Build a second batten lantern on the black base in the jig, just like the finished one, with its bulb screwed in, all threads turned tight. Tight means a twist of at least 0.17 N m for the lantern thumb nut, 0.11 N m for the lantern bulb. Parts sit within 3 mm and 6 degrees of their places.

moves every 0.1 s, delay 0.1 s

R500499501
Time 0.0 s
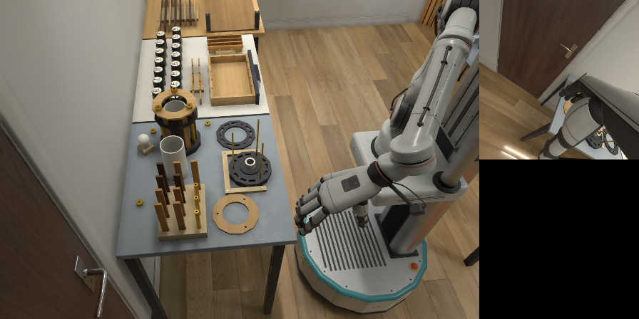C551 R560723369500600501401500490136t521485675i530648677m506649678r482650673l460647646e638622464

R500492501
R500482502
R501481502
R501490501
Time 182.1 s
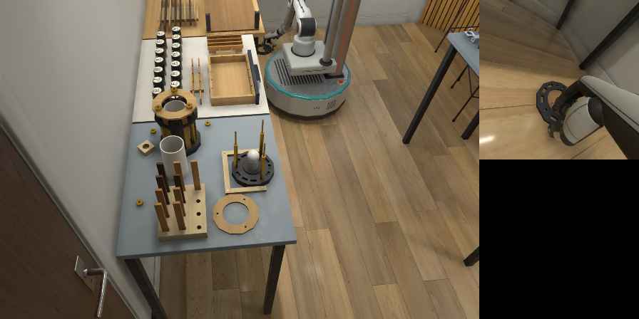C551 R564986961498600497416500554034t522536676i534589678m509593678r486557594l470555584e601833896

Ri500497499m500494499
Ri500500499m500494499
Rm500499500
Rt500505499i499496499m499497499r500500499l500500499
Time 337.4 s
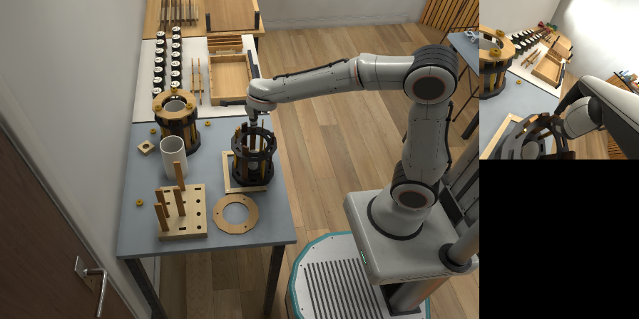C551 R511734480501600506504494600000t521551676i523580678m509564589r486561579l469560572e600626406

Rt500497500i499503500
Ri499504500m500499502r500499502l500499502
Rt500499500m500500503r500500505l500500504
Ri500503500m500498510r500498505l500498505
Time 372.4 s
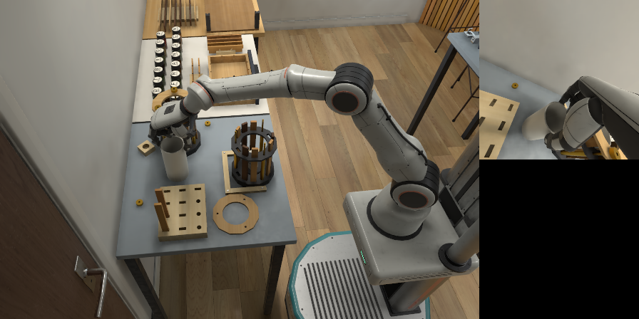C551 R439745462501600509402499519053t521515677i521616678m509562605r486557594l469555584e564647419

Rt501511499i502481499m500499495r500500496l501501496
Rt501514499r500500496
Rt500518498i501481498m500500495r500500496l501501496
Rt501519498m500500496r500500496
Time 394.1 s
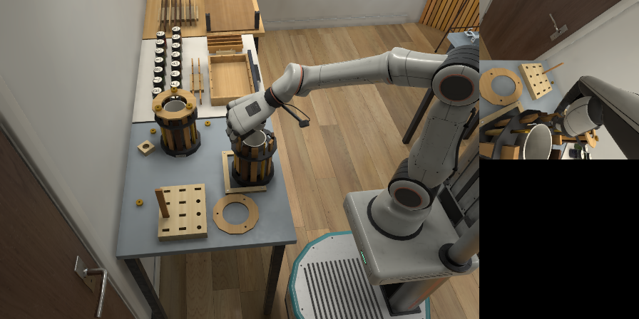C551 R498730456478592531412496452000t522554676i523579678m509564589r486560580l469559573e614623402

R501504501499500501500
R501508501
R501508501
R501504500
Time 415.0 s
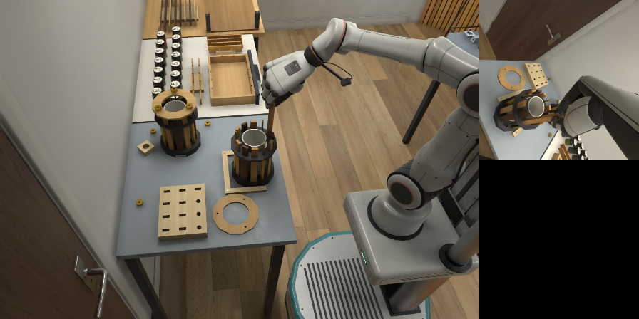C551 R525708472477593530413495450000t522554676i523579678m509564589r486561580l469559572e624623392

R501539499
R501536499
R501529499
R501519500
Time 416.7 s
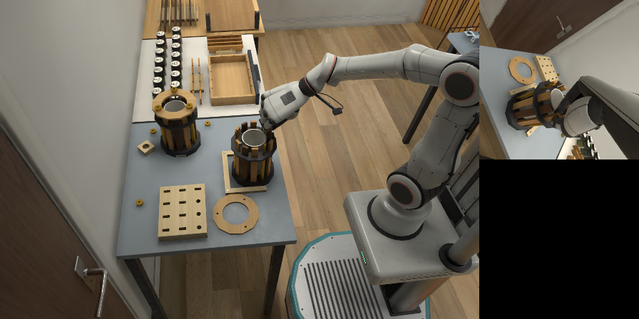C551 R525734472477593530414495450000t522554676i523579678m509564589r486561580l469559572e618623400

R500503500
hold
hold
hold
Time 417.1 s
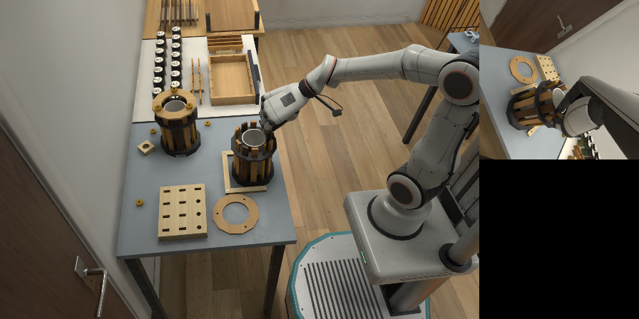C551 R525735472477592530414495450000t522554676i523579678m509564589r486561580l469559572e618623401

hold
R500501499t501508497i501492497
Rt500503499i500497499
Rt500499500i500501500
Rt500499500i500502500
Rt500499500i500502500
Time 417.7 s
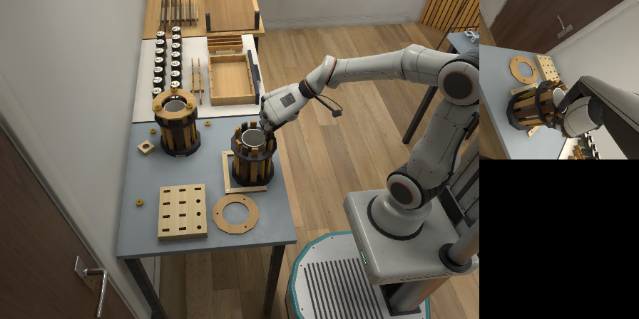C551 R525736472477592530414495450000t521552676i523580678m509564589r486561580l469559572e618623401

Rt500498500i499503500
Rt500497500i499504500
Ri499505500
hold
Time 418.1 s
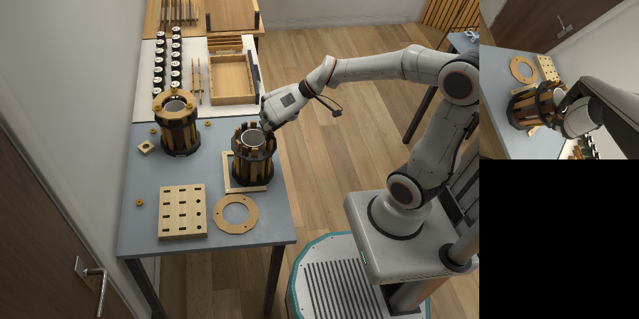C551 R525736472477592530414495450002t521550676i523582678m509564589r486561580l469559572e618623401

hold
R500500500
hold
Rr501500500l499500500
Ri500502501
hold
R500499500r499500500l501500500
R500493499l501500500
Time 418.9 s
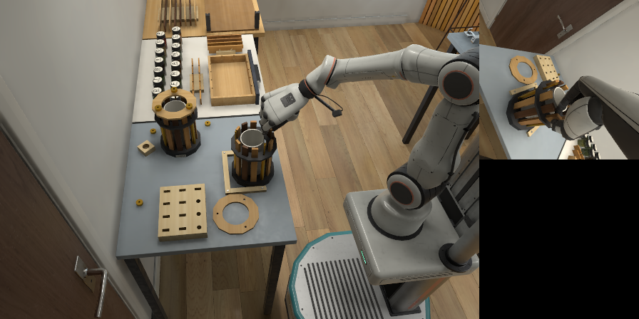C551 R525736472477592530414495450004t521549676i523585678m509564589r487561580l468559572e618623401

R500487499i499501500
R500489500
R500496500500500499500i499499500m500500503r500499502l501499502
Ri500499500m500496506r500498506l502496504
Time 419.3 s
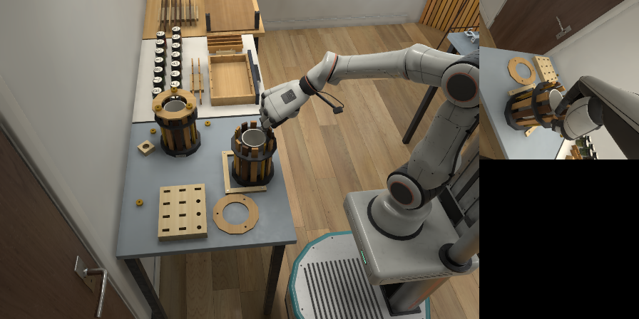C551 R525732472477592530414495450005t521549676i522586678m509564589r486561580l468559572e619623399

Rt500499500m500500508r500498505l501499506
Ri500499500m500499505l501499504
Rt500493502i500509502m499499505r500500502l500500503
Rt500474504i499530504m499498505r500500503l501499503
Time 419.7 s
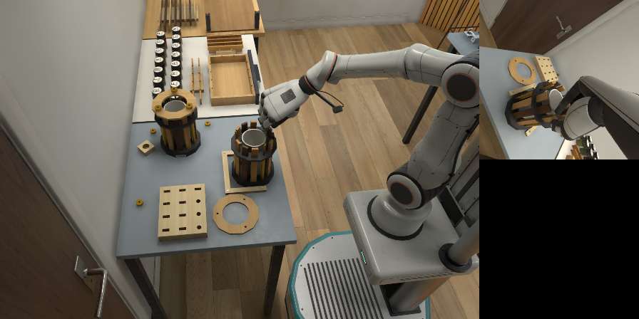C551 R525732472478593530414495450005t521548676i522585678m509563596r486559585l469557578e619623399

Rt500454502i499545501m499499505r500498504l501499503
Rt500450498i500547497r500497505l501499503
Rt501461495i501535494m500500503r500498505l500500503
Rt500478496i500519496m501501504r500500503
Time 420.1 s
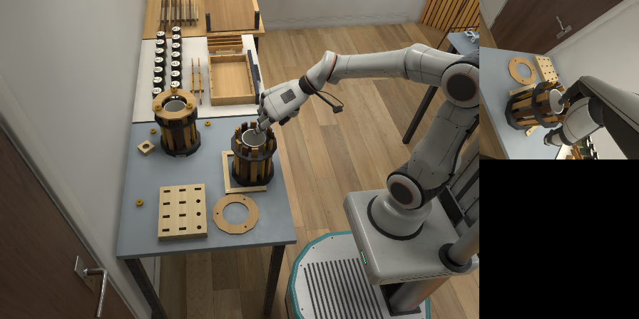C551 R525732472478593530414495450055t521515680i521622682m508561601r486558589l470556581e619623399

Rr500501502l500500502
Rl501500502
Rr500500501
hold
hold
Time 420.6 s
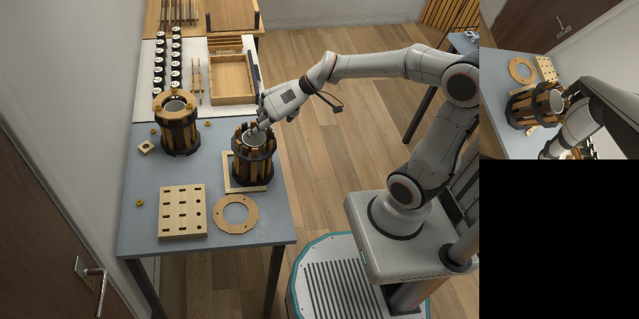C551 R525732472478593530414495450099t521484675i521648676m509562606r486557594l470555585e619623399

R496494488498503499500t500504501i500490502
R492490475495507499500t500509502i500484502
R490491467494508498500t500513501i500484501
R490497465493509498500t500513501i500489500
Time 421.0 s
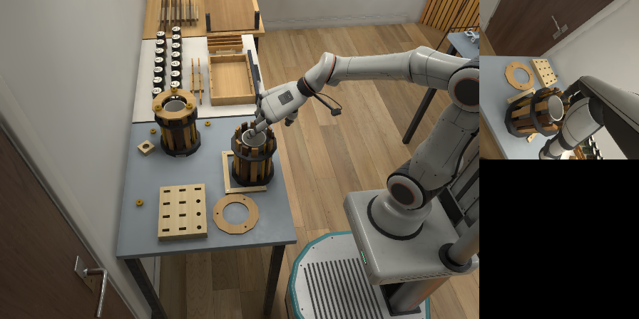C551 R523730465481594527410495456086t521491677i521635678m509562606r486557594l470556585e621623396

R489503463492509498500t500510500i500489500
R488507463492509498500t500510500i500488500
R489512464493509499500t500510500i500489500
R490515466493508499500t500510500i500489497
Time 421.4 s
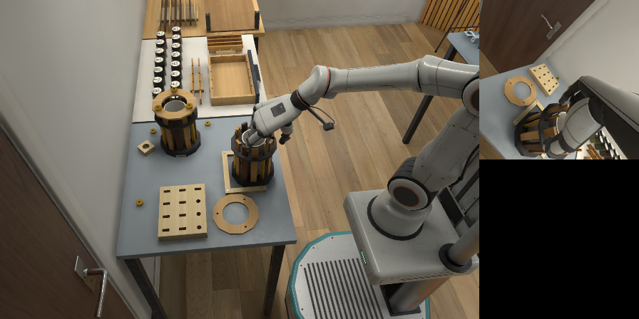C551 R519732449489597519405495470065t521505677i521620678m509562606r486557594l470556585e627623392

R491519467493508499500t500509500i500488489
R490522469493508499500t500509499i501488482
R491524471494507499500t501509498i502491482
R492526472494507499500t500509493i501497491
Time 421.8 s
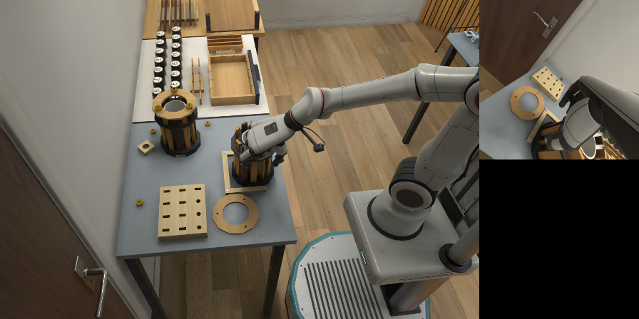C551 R515741434494599511402496483045t521517677i522604664m509562606r486557594l470556585e627623393

R492529474494506500500t501510487i501498496
R493531477495505500500t501511480
R495530482496505500500t500504490
R496530485496504500500t500503491
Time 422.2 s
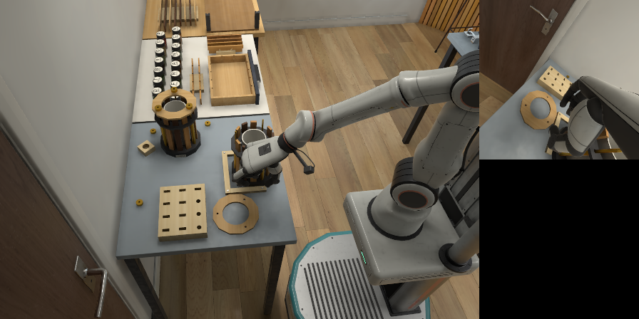C551 R512754423497600504400497492029t523531660i524601657m509562606r486557594l470556585e620623397

R497530489497503500500t499500501i500499499
R499528493t500499500i500500499
R500528495499501501500t500500501i500499499
R500529498t501501497i500501501
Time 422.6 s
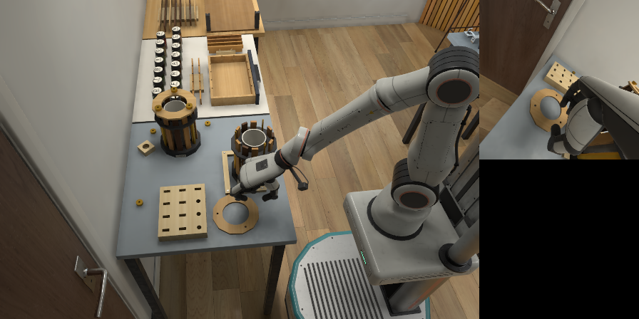C551 R511767418498600501400498496029t522530658i524600656m509562606r486557594l470556585e609624401

R500529501i500501501
R500524502t501501497
R500517501
R500508501
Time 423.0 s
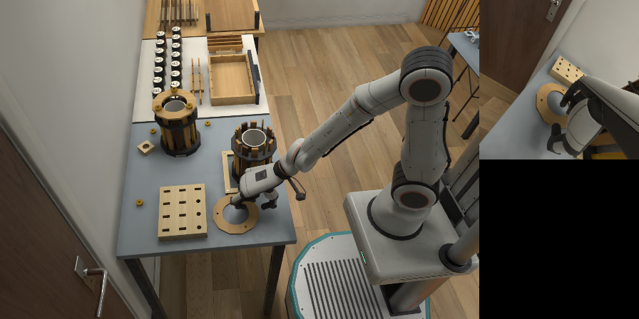C551 R511779417498600500400498496028t523532655i524601657m509562606r486557594l470556585e597626406

hold
hold
hold
hold
R501507500
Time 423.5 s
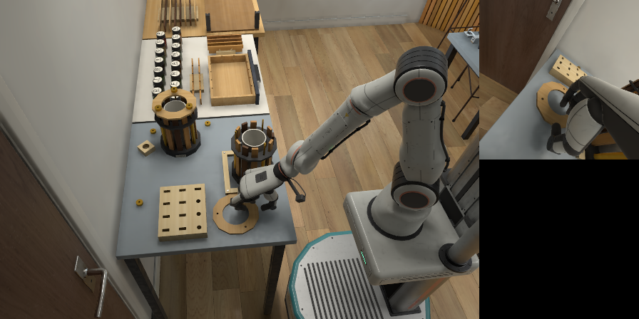C551 R511780418498600500400498496028t524532655i524601657m509562606r486557594l470556585e595627406

R502514500501501500500
R502515501
R501511501
R501507500500500500500
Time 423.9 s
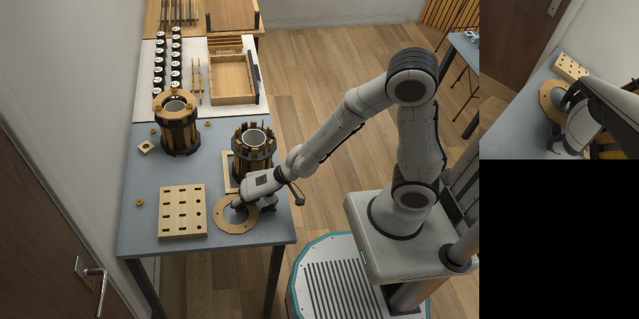C551 R512785418498600501400498497028t524532655i524601657m509562606r486557594l470556585e590629408

R501505500
R500502500
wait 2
Rt500505501i500497500
Rt500507501i500495500
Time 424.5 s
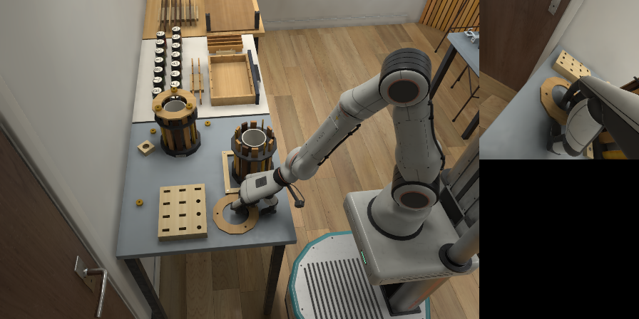C551 R512787418498600501400498497028t523532654i524601656m509562606r486557594l470556585e588630409

hold
Ri501495500
Rt501503500i501495500
hold
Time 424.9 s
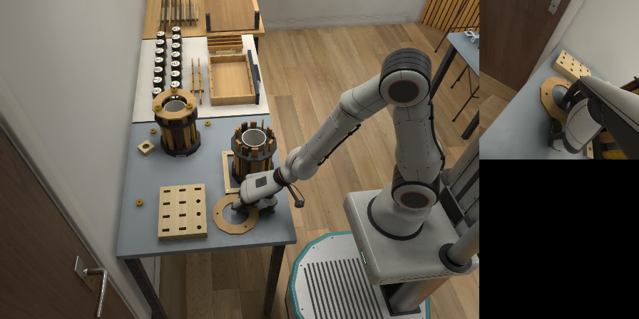C551 R512787418498600501400498497020t523537654i524596656m509562606r486557594l470556585e588630409

Ri500496500
Rt501502501i500496501
Rt501502501i500499501
Rt500499500
Rt500507497i501493496m500500498r500500498l500500498
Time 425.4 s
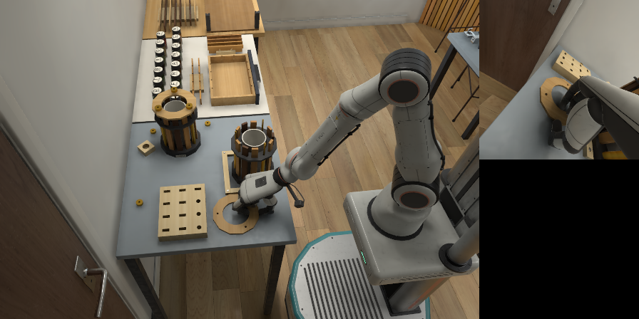C551 R512787418498600501400498497015t524540655i525591657m509562606r486557594l470556585e588630409

Rt501515494i502484493m500499495r500500496l500500496
Rt502522492i504479490r500500496l501500496
Rm500500495r500500496l501501496
Rt503523492i504479490m500500495r500500496l501501496
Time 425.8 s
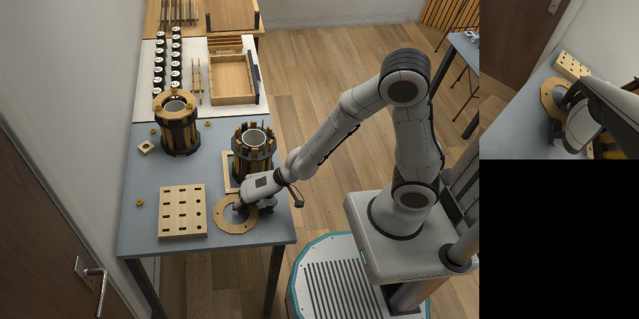C551 R512787418498600501400498497013t524541654i525589656m509561601r486557590l470556581e588630409

Rr500500496
Rm500500496r499501496l500501497
R501501500t503522491i504478489m500500496r499501496l500501497
R501499500
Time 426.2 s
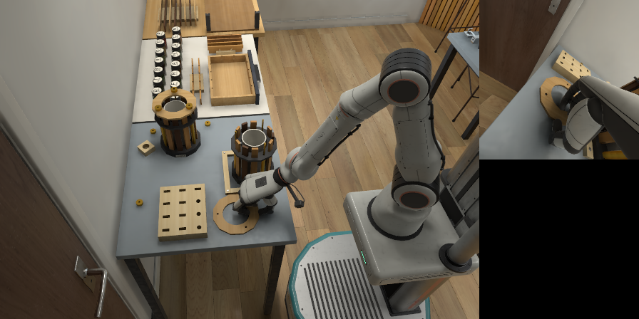C551 R512787418498600501400498497012t524542654i525590656m509561595r486557585l470557577e588630409

R501497500m500501496r500501496l500501497
R501494500
R500491500
R500490500t503523490m500502498r500502499l500501499
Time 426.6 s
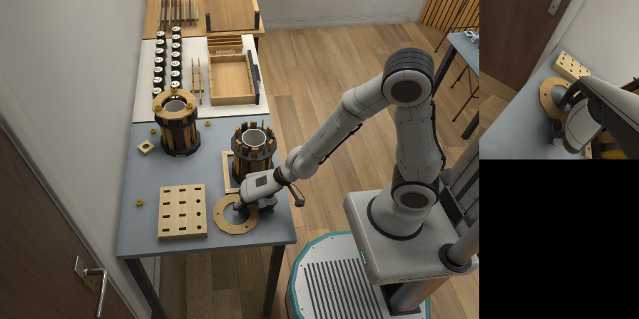C551 R512786418498600501400498497013t524541655i526589657m509562591r486558581l469558574e589629408

R500491500
R501494500
R501497500r499502499
hold
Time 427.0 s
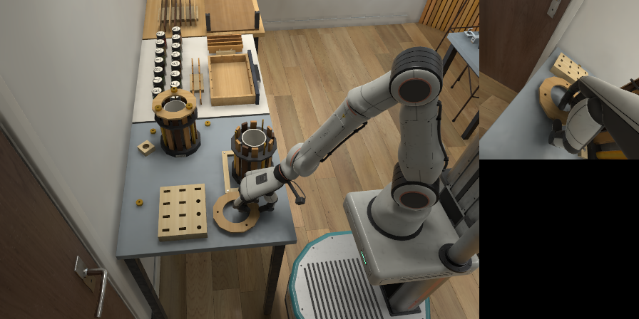C551 R512783418498600501400498497014t524542655i526589657m509564589r486560580l469559573e593628407

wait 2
R500498500
R500496500500499500500
R500494501500498500500
R500492501499498500500
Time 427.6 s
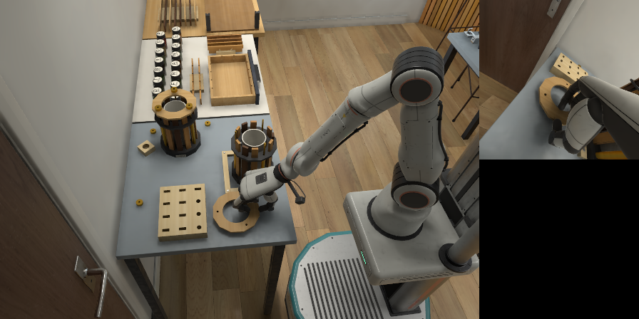C551 R512782418498600501400498497014t524542655i526589657m509564589r485561580l469559573e593627407

R499489501499498500500
R499487502500497500500
R499486502500497500500
R499485502499496500500
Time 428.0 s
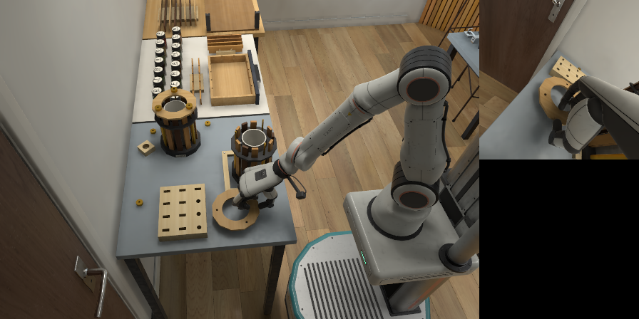C551 R511778418498600500400498493014t524542655i526589657m509564589r485561580l469559573e597626406

R499484502499496500500
R499484502499496500500
R499483502499497500500
R499482502499497499500
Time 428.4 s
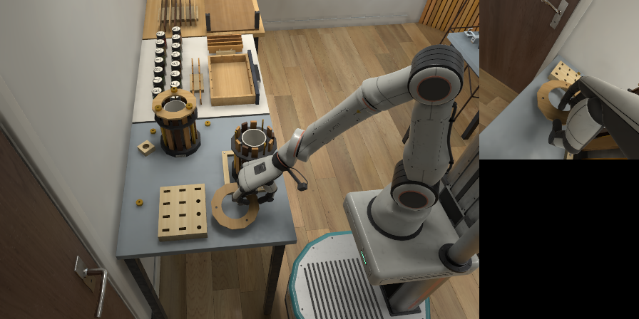C551 R510772419498600500401498488014t524542655i526589657m509564589r485561580l469559573e602625405

R499481502500497499500
R499478502500497500500
R499475502499497500500
R500472501
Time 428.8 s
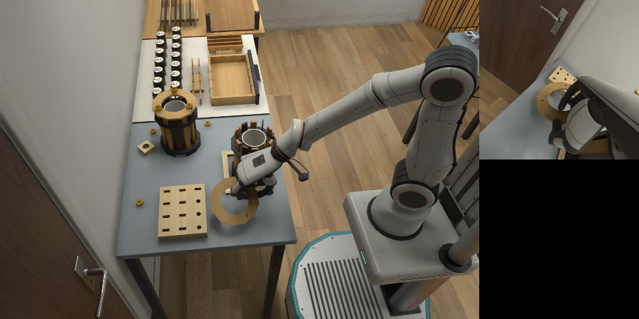C551 R510764420498600499401498483014t524542655i526589657m509564589r485561580l469559573e608624403

R500468500
R500464500
R501460500500501499500
R502458500
